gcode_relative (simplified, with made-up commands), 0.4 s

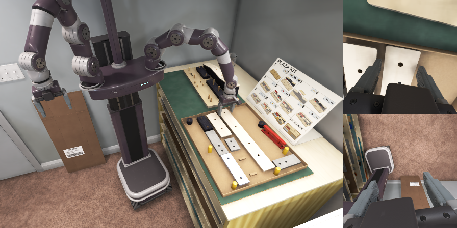R 249 -370 351, 0 0 -100, 0 -100 0, 94. L 369 507 49, -1 0 -100, 18 98 0, 74. Base. Camera 1089 -253 919, -66 34 -66, 48 88 -2

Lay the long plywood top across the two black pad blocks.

T2 G91 G1 X0.5 Y0.0 Z-8.7
